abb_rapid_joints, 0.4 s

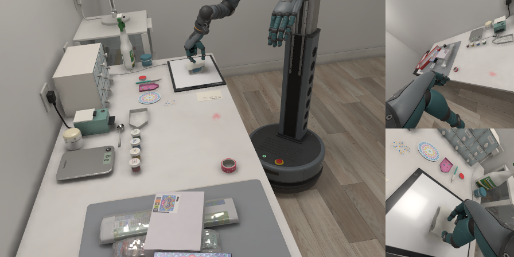R joints -6 33 -1 116 10 -102 59, 327 -326 810, -26 11 -96, 59 -77 -25, 16, tips 15 24 124, 15 67 126, 7 44 74, -10 40 66, -22 39 60. L joints 86 51 -76 116 60 -85 63, 478 149 1049, 0 0 -100, -100 0 0, 96, tips 15 12 123, 21 -106 124, 4 -106 125, -13 -107 122, -28 -104 102. Torso joints 761. Camera 1471 609 1459, -61 -54 -58, -61 78 -9
T_ROB_R: MoveAbsJ [-5.7,33.1,-1.2,115.9,10.1,-101.5,58.8], vmax, fine, tool0;
T_ROB_R: g_MoveTo 16.5;
T_ROB_R: Set_thumb [15.0,23.9,124.1];
T_ROB_R: Set_index [15.0,67.2,125.5];
T_ROB_R: Set_middle [6.6,43.6,74.4];
T_ROB_R: Set_ring [-9.9,40.2,66.0];
T_ROB_R: Set_little [-21.5,38.9,60.1];
T_ROB_L: MoveAbsJ [86.2,50.8,-75.7,115.6,59.5,-84.6,63.1], vmax, fine, tool0;
T_ROB_L: g_MoveTo 96.0;
T_ROB_L: Set_thumb [15.1,12.0,123.1];
T_ROB_L: Set_index [21.1,-105.7,124.2];
T_ROB_L: Set_middle [4.0,-106.2,125.3];
T_ROB_L: Set_ring [-12.5,-106.9,121.5];
T_ROB_L: Set_little [-28.1,-104.4,102.2];
Set_torso [761.3];

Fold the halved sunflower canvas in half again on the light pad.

T_ROB_R: MoveAbsJ [-6.3,32.3,-1.7,112.5,9.5,-97.7,58.7], vmax, fine, tool0;
T_ROB_R: g_MoveTo 11.0;
T_ROB_R: Set_thumb [15.0,27.9,124.1];
T_ROB_R: Set_index [15.2,63.1,125.0];
T_ROB_R: Set_middle [6.0,43.8,74.3];
T_ROB_R: Set_ring [-9.2,40.3,66.2];
T_ROB_R: Set_little [-21.3,39.2,59.4];
